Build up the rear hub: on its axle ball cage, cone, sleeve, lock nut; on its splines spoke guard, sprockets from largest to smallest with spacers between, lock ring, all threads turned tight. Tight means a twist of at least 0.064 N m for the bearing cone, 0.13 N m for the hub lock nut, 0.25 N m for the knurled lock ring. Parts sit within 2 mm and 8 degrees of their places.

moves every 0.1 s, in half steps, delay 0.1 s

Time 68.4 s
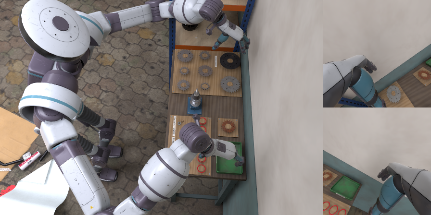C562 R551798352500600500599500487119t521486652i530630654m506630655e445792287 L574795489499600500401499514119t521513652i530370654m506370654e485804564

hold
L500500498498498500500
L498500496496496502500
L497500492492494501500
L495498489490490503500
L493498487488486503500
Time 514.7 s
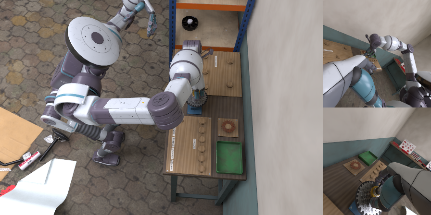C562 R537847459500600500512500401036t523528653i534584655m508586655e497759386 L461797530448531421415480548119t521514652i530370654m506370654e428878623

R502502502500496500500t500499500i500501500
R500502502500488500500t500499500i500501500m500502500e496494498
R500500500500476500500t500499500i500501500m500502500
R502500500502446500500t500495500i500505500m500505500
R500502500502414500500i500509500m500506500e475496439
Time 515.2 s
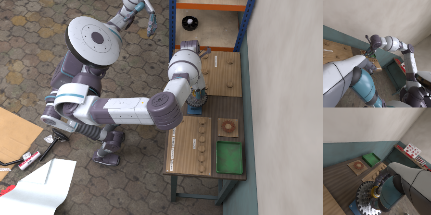C562 R538847459500600500526500403040t522526653i534586655m508589655e496758385 L461797530448531421415480548119t521514652i530370654m506370654e428878623

R500500498500398498500t499497500i499509500
R498498500500396498500i499504500m501502500e472536394
R498498500502396498500m501500500
R502500498502396498500
R500500498502396498500i500499500e449548387
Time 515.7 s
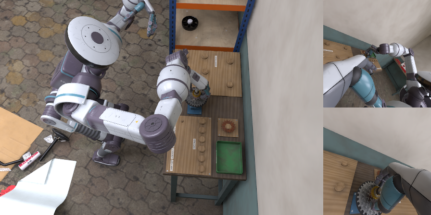C562 R538847460499600499593500462051t521522653i533594655m509594655e490764363 L461797530448531421415480548119t521514652i530370654m506370654e428878623

R498500500504398500500
R498498500504404500500e450550410
R502500498504412500500
R502500498504420498500e468542446
R502500498504426500500
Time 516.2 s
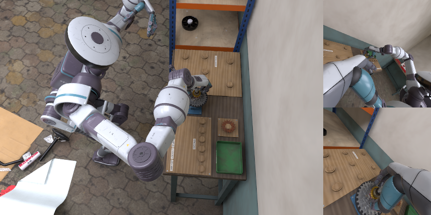C562 R537847460500600498588501547050t521522653i533593655m509594655e478776340 L461797530448531421415480548119t521514652i530370654m506370654e428878623

R500498498504430500500
R502500498504432500500
R502500498502432502500
R502502500502430502500e520548504
R500502502502428502500
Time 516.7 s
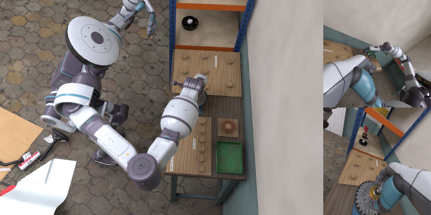C562 R537847459501600499542501591050t521523653i533593655m509594655e476787334 L461797530448532421415480548119t521514652i530370654m506370654e428878623

R500500500500422502500
R500500500500418502500e548558538
R500502500500408502500e556546555
R500502500500408502500
R500498502500438504500
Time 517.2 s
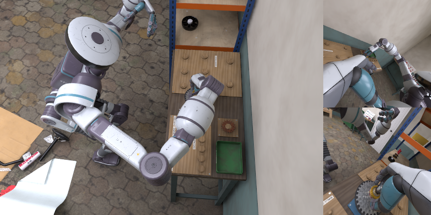C562 R537847459502600500468500595050t521523653i533593655m509594655e486801341 L461797530448532421415480548119t521514652i530370654m506370654e428878623

hold
R500498500498496502500
hold
Rt500502500i500497500m500498500
Rt500505500i500493500m500494500
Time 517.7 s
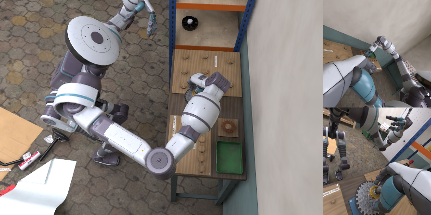C562 R537847460500600500451500587050t521523653i533593655m509594655e492804347 L461797530448532421415480548119t521514652i530370654m506370654e428878623

Rt500505500
Rt500505500i500493500m500494500
Rt500499500i500493500m500494500
Rt500499500i500498500m500494500
Ri500499499m500494500
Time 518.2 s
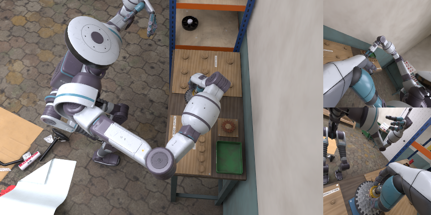C562 R537847460500600500451500587039t521526653i534585656m509585655e492804347 L461797530448531421415480548119t521514652i530370654m506370654e428878623

Rt500506499i500496499m500499499
Rt501511498i500493498m499497498
Rt501514497i499491498m499495497
R500502498500508500500t501509499i499493499m500496499
R500500500500544500500t501509499m500495499e472478466
R500500498500580500500i499493498m500495498
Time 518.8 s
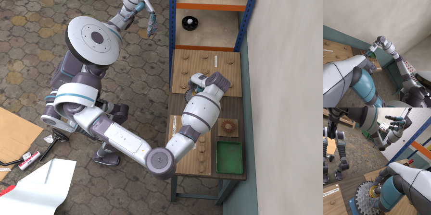C562 R537847460500600500453500588036t521528653i534584655m509584655e491804347 L461797530448531421415480548119t521514652i530370654m506370654e428878623

R500500498500592498500t502512498i499493498e444454443
R500500498500586498500m500494498
R500500500502578498500e454440466
R500500500502574498500t504512498
R500500500502570498500
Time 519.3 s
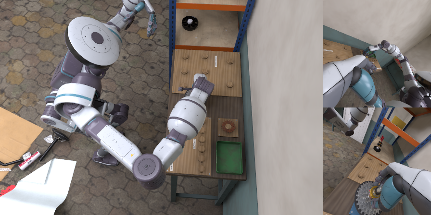C562 R537847460499600499531501595036t519527653i534583655m509584655e478788335 L461797530448531421415480548119t521514652i530370654m506370654e428878623

R500500500502568498500
R500500500500568498500e492468503
R500500502500568498500e509506507
R500502502500570498500e525540509
R500502500500580500500t506513498e543548529
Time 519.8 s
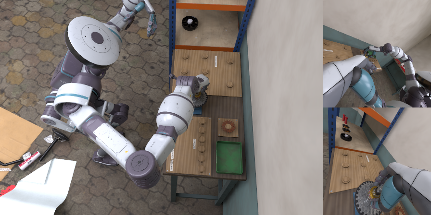C562 R538847459499600500577501564036t519527653i534583655m509584655e476783335 L461797530448531421415480548119t521514652i530370654m506370654e428878623

R500500502498590500500
R500502504498598500500
R500502504498604500500e560462590
R500502504496606500500
R500502504496608500500e559456612
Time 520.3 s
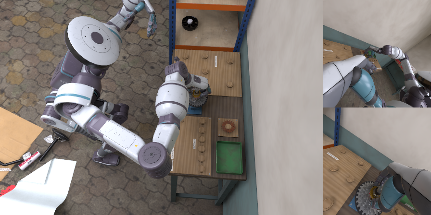C562 R538847459499600502597501478037t520527653i534583655m509584655e491783352 L461797530448532421415480548119t521514652i530370654m506370654e428878623

R499502506496608502500e544428620
R500502504496608502500e526404622
R498504502496608502500t505511498i499496499m499495498e514408618
R498502502498608502500t505509499i499497500m499495499e508424608
R500502502498578502500e503452575
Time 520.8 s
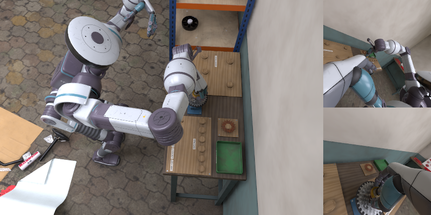C562 R538847459501600501545501411036t521527653i534582654m509586655e497767376 L461797530448532421415480549119t521514652i530370654m506370654e428878623

R500502502498536502500t503508499i499495499m500493499
hold
Rt502509498i499493498m500492497
Rt501510498i499494499m499493498
Rt501505499i500498499m500497499
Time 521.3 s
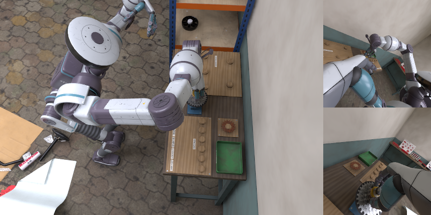C562 R537847459501600500511500401036t523527653i533582655m509586655e498761385 L461797530448532421415480548119t521514652i530370654m506370654e428878623

R500502504502498502500t500501500i500501500m500501500
Rt500499500i500501500
R500504502500498500500i500501500m500501500
R500504500500490500500t500498500m500501500
R500502500500480500500t500497500i500502500m500503500
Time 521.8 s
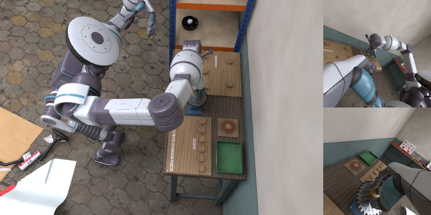C562 R537847459500600500513500401039t523527653i534585655m509587655e498761385 L461797530448532421415480548119t521514652i530370654m506370654e428878623

R502502500500454500500t500494500i500506500m500507500e487492474
R502502500500422500500t499495500i500510500m500508500
R500500500502402500500t499498500i500509500m500505500e469498424
R498498500502396498500t499501500i500504500m500501500
R498498500502396498500i500499500m500498500e469550386
